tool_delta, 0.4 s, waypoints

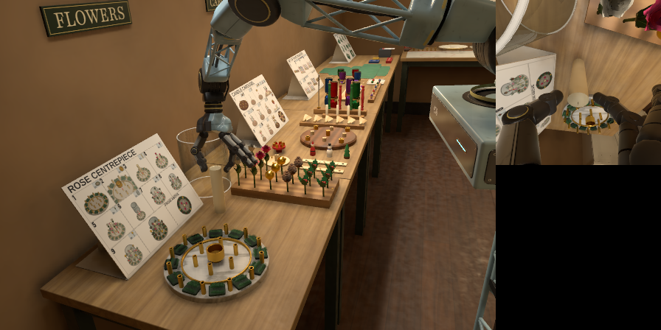R -146 520 1168, -5 97 -25, 98 -1 -22, 54, tips 0 -40 176, 30 124 157, 0 38 178, -30 125 157. Camera 692, -3 41 91, 100 7 0

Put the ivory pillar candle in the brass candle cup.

R503499511500500500501t500500500i500499501m500500500r500500500
